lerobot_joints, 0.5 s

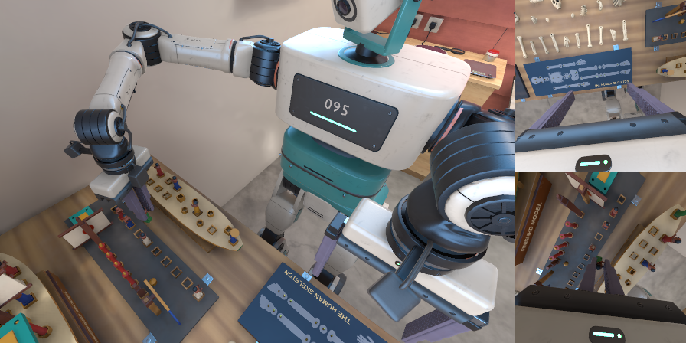R joints 102 57 -106 103 -86 83 111, 459 -300 123, 0 0 -100, -92 -40 0, 18. L joints 106 48 -82 117 -71 103 -108, 370 189 266, 0 0 -100, 0 -100 0, 128. Torso joints 331. Base. Camera 560 134 644, -55 -42 -72, -63 78 3
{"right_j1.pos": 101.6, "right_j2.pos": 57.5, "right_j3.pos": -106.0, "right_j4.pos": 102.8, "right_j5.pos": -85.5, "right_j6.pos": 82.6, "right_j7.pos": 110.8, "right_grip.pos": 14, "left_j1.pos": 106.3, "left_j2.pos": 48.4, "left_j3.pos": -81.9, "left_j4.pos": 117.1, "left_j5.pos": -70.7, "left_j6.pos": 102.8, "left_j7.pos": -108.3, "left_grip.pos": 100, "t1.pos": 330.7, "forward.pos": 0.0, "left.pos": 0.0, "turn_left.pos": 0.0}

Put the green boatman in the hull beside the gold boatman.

{"right_j1.pos": 102.7, "right_j2.pos": 49.4, "right_j3.pos": -103.6, "right_j4.pos": 120.0, "right_j5.pos": -85.0, "right_j6.pos": 84.0, "right_j7.pos": 86.5, "right_grip.pos": 0, "left_j1.pos": 106.4, "left_j2.pos": 48.3, "left_j3.pos": -81.8, "left_j4.pos": 116.9, "left_j5.pos": -70.6, "left_j6.pos": 102.9, "left_j7.pos": -108.3, "left_grip.pos": 100, "t1.pos": 329.9, "forward.pos": 0.0, "left.pos": -0.1, "turn_left.pos": 0.0}
